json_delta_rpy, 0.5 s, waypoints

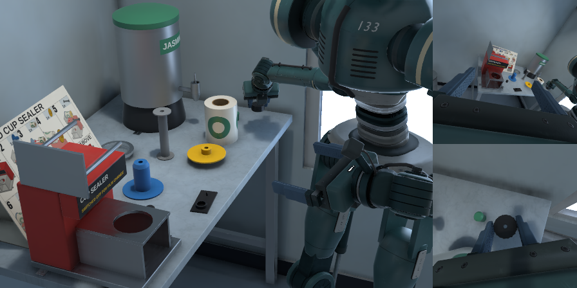R -150 -640 78, -30 -53 -79, -86 51 -1, 42. L 498 270 488, 18 -97 -14, -96 -21 19, 110. Base. Camera 1223 1045 1114, -51 -72 -48, -80 59 -3

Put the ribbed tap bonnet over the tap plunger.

{"right": {"position": {"x": -2.2, "y": -47.5, "z": 62.5}, "rotation": {"roll": 0.4, "pitch": -0.5, "yaw": 10.6}, "grip": 0.30}, "left": {"position": {"x": 0.0, "y": 0.1, "z": 0.3}}, "base": {"forward": -0.2, "left": -0.1, "turn_left": 0.0}}
